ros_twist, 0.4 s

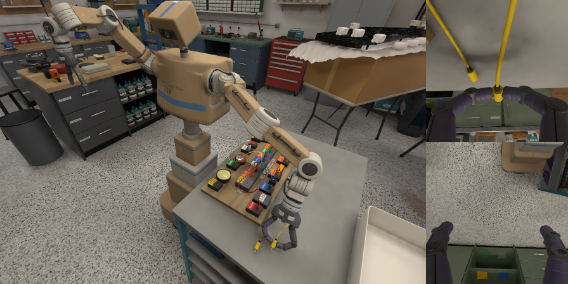R 429 -289 1225, 2 0 -100, 0 100 0, 126, tips 0 -74 146, 0 74 147. L 372 710 875, 57 0 -82, -1 100 0, 8, tips 0 14 129, 0 -11 130. Base. Camera 744 729 1551, -64 -48 -60, -60 80 0

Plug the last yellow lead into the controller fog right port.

right_twist: {linear: {x: 0.000, y: 0.000, z: 0.000}, angular: {x: 0.00, y: 0.00, z: 0.00}}
right_gripper: {position: 0.126}
right_thumb: {thumb_x: 0.000, thumb_y: 0.000, thumb_z: 0.000}
right_index: {index_x: 0.000, index_y: 0.000, index_z: 0.000}
left_twist: {linear: {x: -0.010, y: -0.015, z: 0.119}, angular: {x: 0.09, y: 0.41, z: -0.04}}
left_gripper: {position: 0.000}
left_thumb: {thumb_x: 0.000, thumb_y: -0.002, thumb_z: -0.002}
left_index: {index_x: 0.000, index_y: 0.003, index_z: -0.002}
cmd_vel: {linear: {x: 0.000, y: 0.000}, angular: {z: 0.000}}
